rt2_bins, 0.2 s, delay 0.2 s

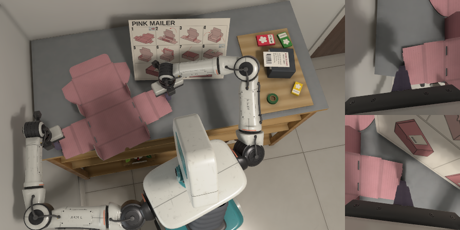R 453 -110 19, -1 -1 -100, -3 -100 1, 0. L 472 422 20, 0 1 -100, -3 -100 -1, 0. Base. Camera -39 131 1373, 28 -15 -95, -47 -88 0

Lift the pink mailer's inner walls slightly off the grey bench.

0 128 135 140 128 128 128 255 128 122 141 128 128 128 255 128 128 128
